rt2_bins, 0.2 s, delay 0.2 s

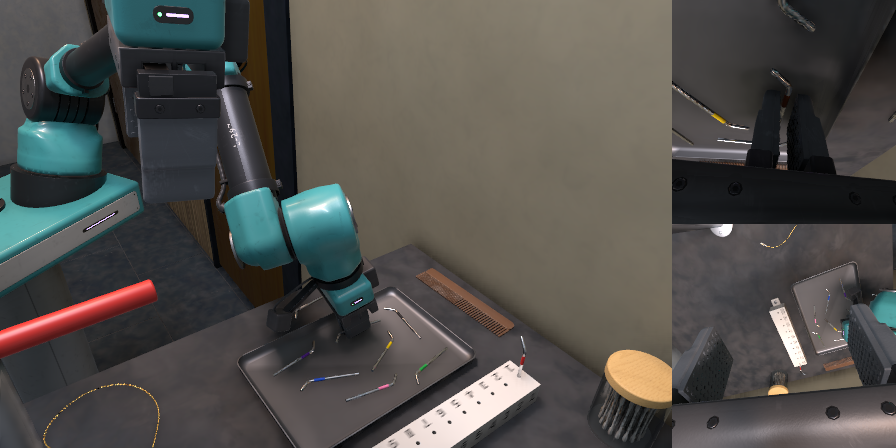R 753 -216 400, -9 -10 -99, -79 62 1, 94. L 759 64 21, 15 21 -97, -80 60 1, 10. Camera 992 -433 530, -40 75 -53, 88 47 0

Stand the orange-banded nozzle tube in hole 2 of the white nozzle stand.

0 128 128 128 128 128 128 1 129 128 128 128 128 128 254
